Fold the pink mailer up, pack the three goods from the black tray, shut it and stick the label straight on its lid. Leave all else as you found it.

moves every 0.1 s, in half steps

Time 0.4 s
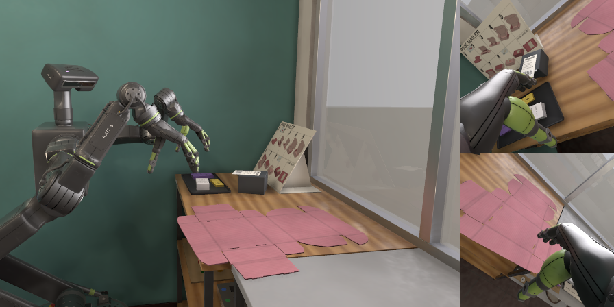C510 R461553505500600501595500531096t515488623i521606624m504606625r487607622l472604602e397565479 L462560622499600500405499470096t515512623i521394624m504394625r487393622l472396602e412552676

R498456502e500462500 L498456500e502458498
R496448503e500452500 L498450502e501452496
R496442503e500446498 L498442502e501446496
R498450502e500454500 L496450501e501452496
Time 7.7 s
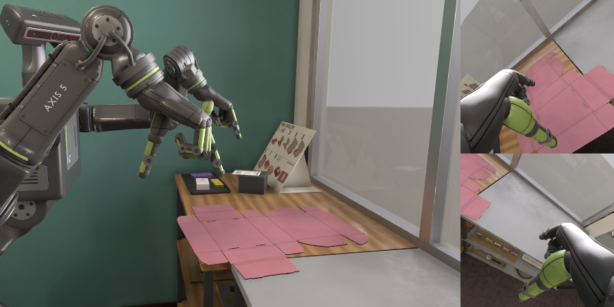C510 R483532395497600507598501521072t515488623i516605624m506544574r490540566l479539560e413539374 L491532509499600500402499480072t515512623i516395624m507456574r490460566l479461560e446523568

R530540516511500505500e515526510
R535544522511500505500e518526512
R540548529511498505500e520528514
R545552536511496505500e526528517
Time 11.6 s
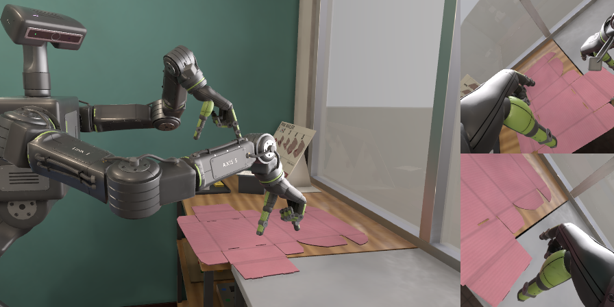C510 R531583471491599494583510554072t515488623i516605624m507544574r490540566l479539560e459542411 L491533510500600500402500480072t515512623i516395624m507456574r490460566l479461560e446523567

R507510505t500512501i500489501 L500556589500504502500t500488501i500511501e470494613
R507514507t500511501i500488501 L500568609499506504500t500489501i500512501e458494625
R507512507t500512499i499486495 L500566607497506504500t500488499i500514495e452510611
R508514503t500510494i500487488 L499568601499506504500t500490494i500513488
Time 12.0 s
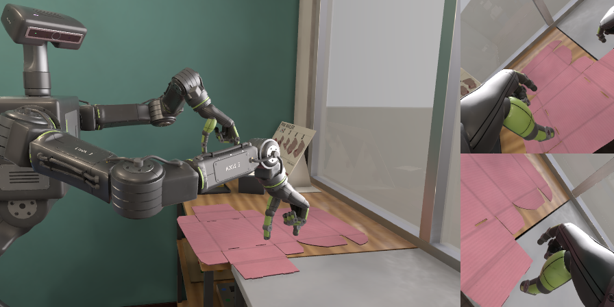C510 R533586472491599494583511554049t515502624i515588623m507544574r490540566l479539560e460543413 L492548533497600499401497484049t515498624i516412623m507456574r490460566l479461560e438523592

R508514501t500512487i501487483 L499570599501506504500t500488487i500513483
R506514501t500511484i501491487 L501566601501506504500t500489484i500509487
R507512505t500505490i500497493 L501564603499504504500t500494490i500503493
R509512505i499501500 L499566603499504504500i500499500
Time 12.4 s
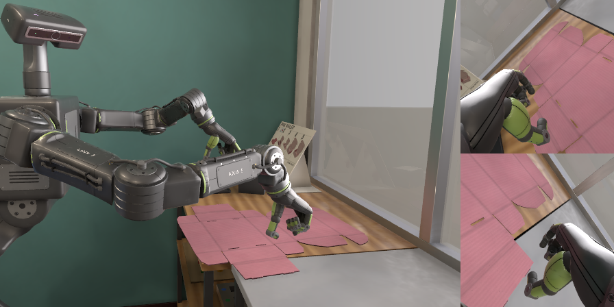C510 R536590473491599494583511554031t516514609i516577607m507544574r490540566l479539560e460545415 L494563555494600499401494488031t516486609i516423607m507456574r490460566l479461560e427533609

R509512505t500506498i500496499m500500499r500500499l500500499 L499568603501506504500t500494498i500504499m500500499r500500499l500500499
R507514505t500503498i500499500m499500500r500501500 L501568603500506502500t500497498i500501500m499500500r501500500
R506514503t500505499i501495498m500500499r500500499 L501568601500506502500t500495499i501505498m500500499r500500499
R508512503t501500499i500501500m500500501r500500501 L503568598501504504500t501500499i500499500m500500501r500500501
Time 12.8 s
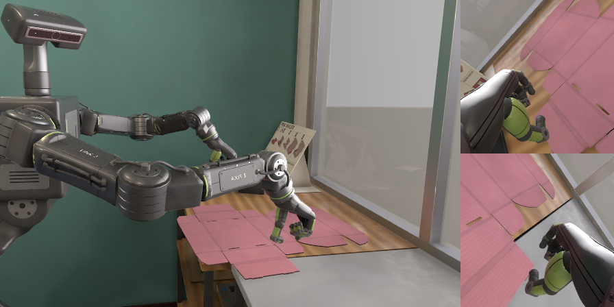C510 R538593474491599494583511554027t516518607i516575607m506544574r490540566l479539559e461546418 L494577574491600500401491492026t516482607i516425607m506456574r490460566l479461559e414541619

R508512503 L508570594500504502500
R508512503 L526580573500504500500
R506512503 L540584547500502500500
R504508501 L529554522
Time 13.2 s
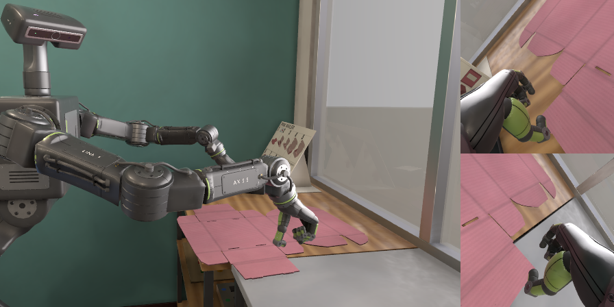C510 R540596474491599494583511554027t517518607i516576607m506544575r490540567l479539559e462547421 L500595590489599499401489495027t517482607i516424607m506456575r490460566l479461559e410547620

L509516505
Rm500500499 Lm500500499
hold
hold
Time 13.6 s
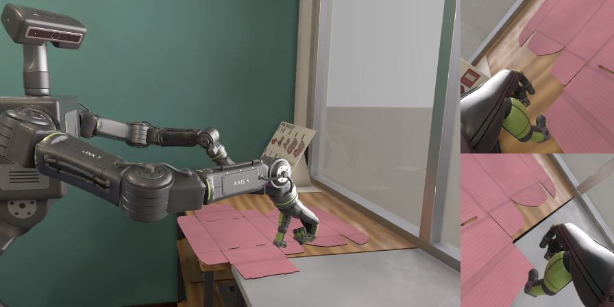C510 R540596474491599494583510554027t517518607i516576607m506544574r490540567l479539559e462547421 L502597591490599500401490495027t517482607i516424607m506456574r490460566l479461559e411548620

hold
L500498498
R500498498 L499496496
hold
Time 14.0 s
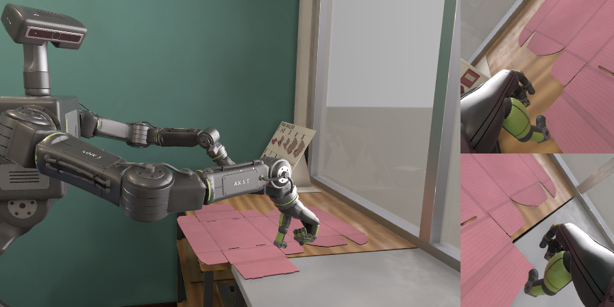C510 R540597474491599494583511554027t517518607i516576607m506544574r490540567l479539559e462547421 L502597591490599500401490495027t517482607i516424607m506456574r490460566l479461559e411548619

L498496498
hold
hold
R494536501 L492536497
R490570501 L483570494
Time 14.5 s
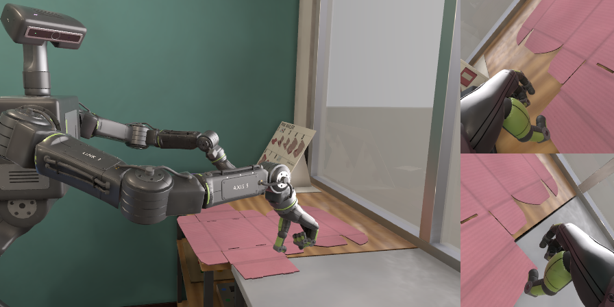C510 R540602474491599494583511554027t517518607i516576607m506544574r490540567l479539559e462549421 L501602590490599500401490495027t517482607i516424607m506456574r490460566l479461559e411549619

R490566501 L485568496
R494538499 L492540499
R496516499500498500500 L496518499
hold
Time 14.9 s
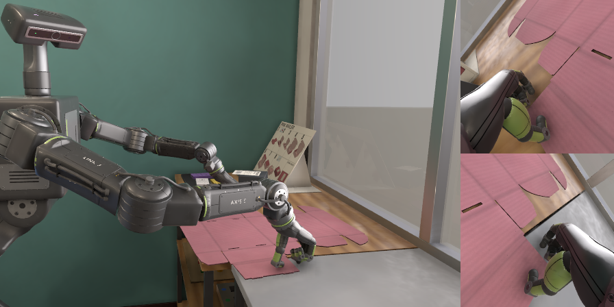C510 R539609475491599494583510554027t517518607i516576607m506544574r490540567l479539559e460553422 L499610590490600500401490495027t517482607i516424607m506456574r490460566l479461559e409554619

hold
hold
R489502495i500501502 L494502497
R481504492 L487502496i500499501
R474504489 L483502494
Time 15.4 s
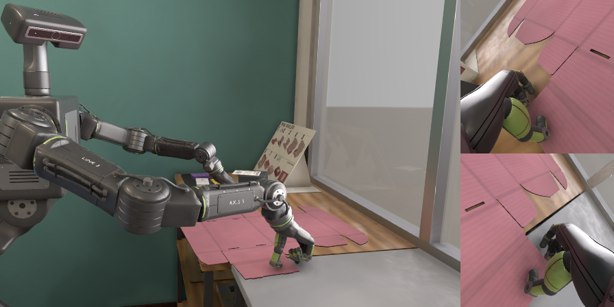C510 R538609474492600495583510555027t517518607i516576607m506544574r490540567l479539559e460554420 L499610590490600499401490495027t517482607i516424607m506456574r490460566l479461559e408554619

R470506488 L483504494i500500502
R462506487500502502500e485498464 L483504496
R454506484500506502500 L481506496e493496507
R447506481498508502500 L477506493
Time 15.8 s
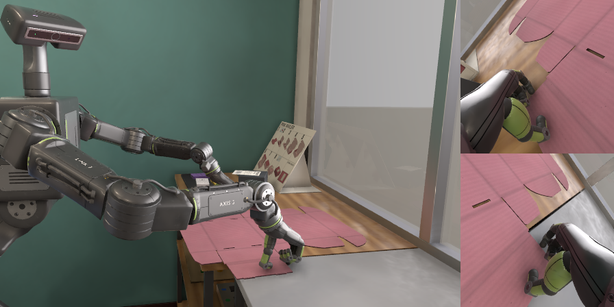C510 R531609472492600495584509553028t517518607i516577607m506544574r490540567l479539559e456553412 L496610589491600499401491495027t517482607i516423607m506456574r490460566l479461559e406553621

R443506481498508502500 L471506492501504504500
R441506482498508502500i499499501 L466506490501512504500
R441506482498508502500 L464506489500516502500
R447506483499508504500 L468506490500514502500
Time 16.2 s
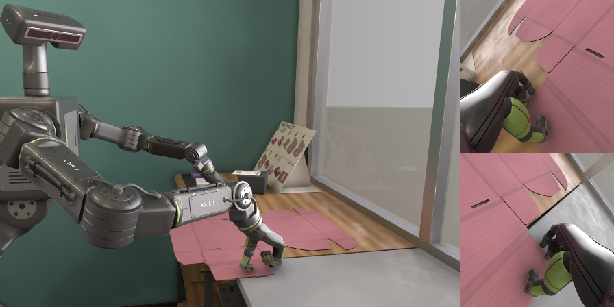C510 R519609469493600496587509548028t517518607i516577607m506544574r490540567l479539559e450553403 L490610587491600500400491502027t517482607i516423607m506456574r490460566l479461559e402553623

R456506486499506504500 L473504491501510504500
R462506489498504502500 L477504495
R468506490 L479506495i500501501
R479504495
